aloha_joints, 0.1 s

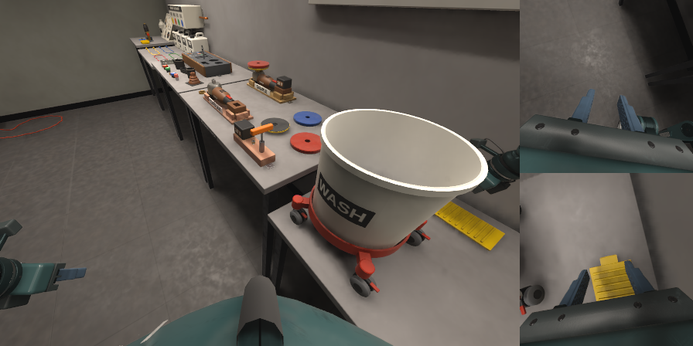R joints 75 64 -85 43 109 -68 -57, 526 -590 75, 30 18 -94, 50 -86 -1, 64. L joints 100 119 -123 134 59 -53 24, 287 433 61, 43 1 -91, 1 -100 0, 42. Torso joints 288. Base. Head 0 42. Camera 113 0 522, 74 0 -67, 0 -100 0
[1.744, 2.074, -2.152, 2.335, 1.023, -0.918, 0.422, 0.38, 1.305, 1.119, -1.475, 0.743, 1.905, -1.188, -0.997, 0.58, 0.288, 0.000, 0.000, 0.000, 0.001, 0.734]

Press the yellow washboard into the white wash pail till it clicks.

[1.744, 2.074, -2.152, 2.335, 1.022, -0.918, 0.422, 0.38, 1.260, 1.041, -1.463, 0.629, 1.916, -1.164, -1.042, 0.58, 0.288, 0.000, 0.000, 0.000, 0.001, 0.732]
